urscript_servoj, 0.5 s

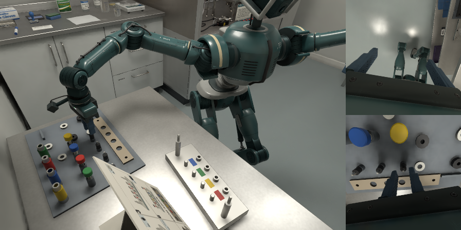R joints 55 119 -73 74 110 -82 20, 143 -729 70, 0 0 -100, -90 -44 0, 26. L joints 120 41 -78 100 -60 115 -112, 377 177 289, 0 0 -100, 0 -100 0, 110. Torso joints 260. Base. Camera 775 -654 606, -72 28 -63, 35 94 3
servoj([0.9562, 2.0808, -1.2701, 1.2934, 1.9170, -1.4232, 0.3464]) # right
rq_move(195) # right
servoj([2.0907, 0.7206, -1.3635, 1.7474, -1.0447, 2.0103, -1.9522]) # left
rq_move(0) # left
set_torso([0.260])
set_base([0.000, 0.000, 0.0000])

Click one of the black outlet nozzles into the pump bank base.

servoj([0.9790, 2.0591, -1.3669, 1.3023, 1.9230, -1.3397, 0.3451]) # right
set_base([0.000, 0.000, -0.0001])
